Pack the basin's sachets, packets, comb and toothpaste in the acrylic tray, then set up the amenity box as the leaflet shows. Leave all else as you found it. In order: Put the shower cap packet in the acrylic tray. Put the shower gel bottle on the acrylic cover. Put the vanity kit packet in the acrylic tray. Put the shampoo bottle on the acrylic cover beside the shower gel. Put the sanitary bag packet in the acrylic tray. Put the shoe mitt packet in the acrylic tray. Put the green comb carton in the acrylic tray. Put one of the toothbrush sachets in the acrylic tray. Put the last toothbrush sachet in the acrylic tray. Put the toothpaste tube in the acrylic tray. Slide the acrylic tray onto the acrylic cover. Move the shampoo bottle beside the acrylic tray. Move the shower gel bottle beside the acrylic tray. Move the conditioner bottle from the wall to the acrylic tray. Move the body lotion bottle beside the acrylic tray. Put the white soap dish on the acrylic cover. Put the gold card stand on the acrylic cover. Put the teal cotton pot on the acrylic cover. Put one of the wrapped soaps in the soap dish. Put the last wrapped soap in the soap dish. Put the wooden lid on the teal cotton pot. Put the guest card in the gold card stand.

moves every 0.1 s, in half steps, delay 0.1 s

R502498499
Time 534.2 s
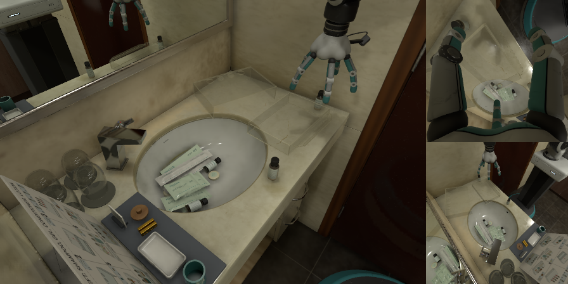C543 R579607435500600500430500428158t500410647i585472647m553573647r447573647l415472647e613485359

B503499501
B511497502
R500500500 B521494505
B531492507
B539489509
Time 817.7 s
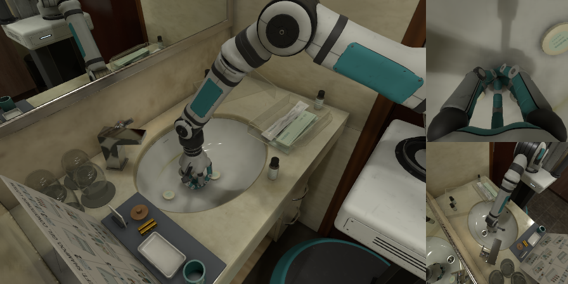C543 R481687404503600491460509591006t500493646i511495647m506511647r495511646l488495646e536543383

hold
hold
hold
hold
hold
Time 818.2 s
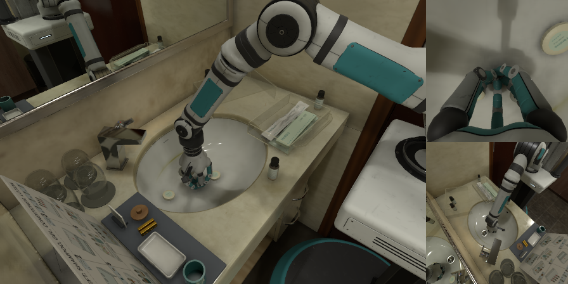C543 R481686404503600491460509591005t500493646i511495647m507512647r494511646l488495646e536543383

hold
hold
hold
hold
R504486499
R504468499
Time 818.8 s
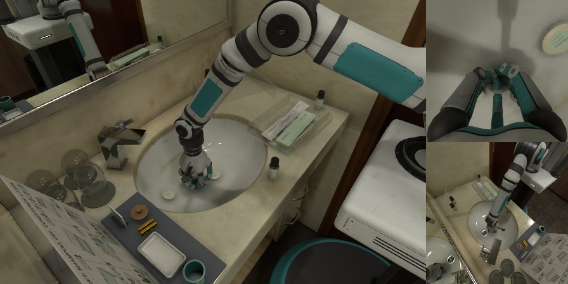C543 R481686404504600491460509591006t500493646i511495647m507512647r494511646l488495646e536543383

R502456499
R502452499
R502458499
R502464499
R502480501
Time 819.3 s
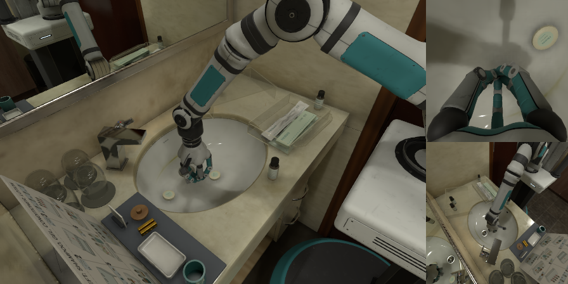C543 R481676404504600491460509591006t500493646i511495647m507512647r495511646l488494646e538536381

R502492501
hold
hold
hold
R502474499500502500500
R504448501500504500500
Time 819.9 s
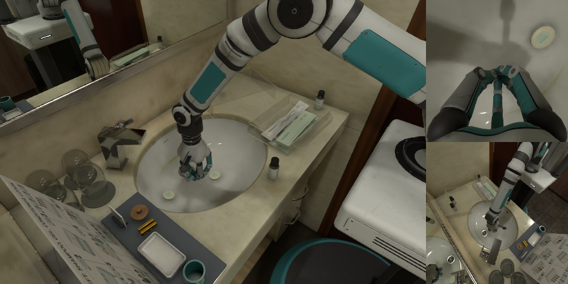C543 R481674404504600491460509591006t500493646i511495647m507512647r495511646l488494646e539534381

R509416503501512498500
R521398508502520493500
R543390519504524493500
R567394528504526493500
R588410537504526493500
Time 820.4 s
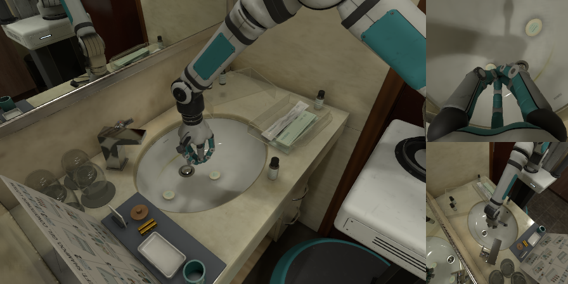C543 R486653406506600493472509596006t500493646i511494647m507512647r495511646l488495646e548520378

R605430544503526491500
R617452549503526491500
R622468552504526493500
R624476551504528493500
R624478551506526492500
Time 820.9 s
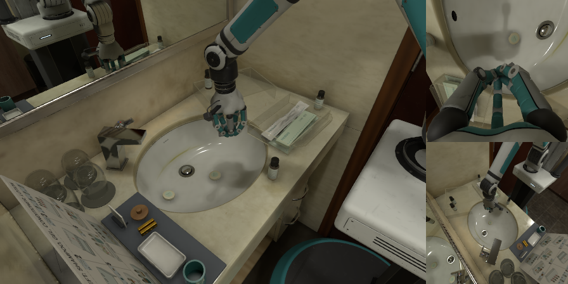C543 R513636418510599494496506600006t500493646i511494647m508512647r495511646l488495646e567504378

R624480551506526492500
R624482553506526492500
R624480553506526492500
R624480553506526492500
R624480553508526491500
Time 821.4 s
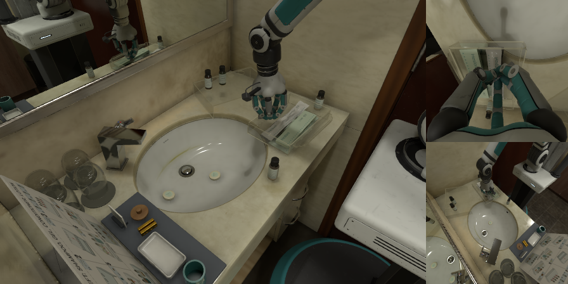C543 R549630433515599496523500597006t500493646i511494647m508511647r495511646l488495646e586496379

R624482551508526491500
R624482551508526491500
R619488550508526493500
R598514542508524493500
R569544528507520494500
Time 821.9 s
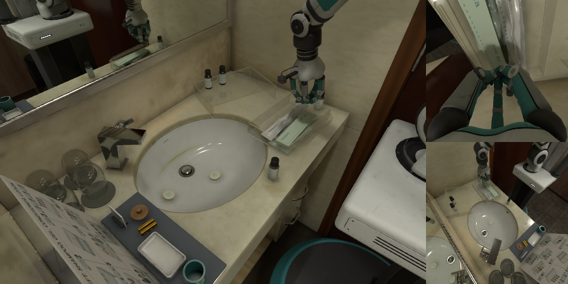C543 R578627445520598498544493590006t500493646i511494647m509511647r496510645l488495646e596494380

R536556515505514494500
R512552505503508497500
R502544499501504498500
R499534498
R500518500
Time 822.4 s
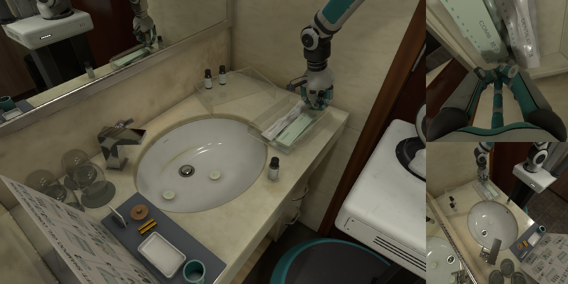C543 R587639449523597498554489584006t500493646i511494647m509511647r496510645l488495646e595499389

hold
hold
R501498498
hold
hold
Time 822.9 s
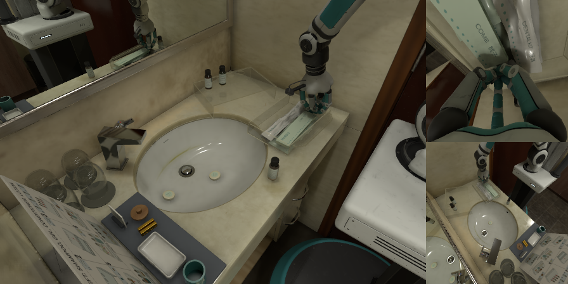C543 R587641449523597498554489584006t500493646i511494647m509511647r496510645l488495646e594500391

hold
hold
hold
R501500498
hold
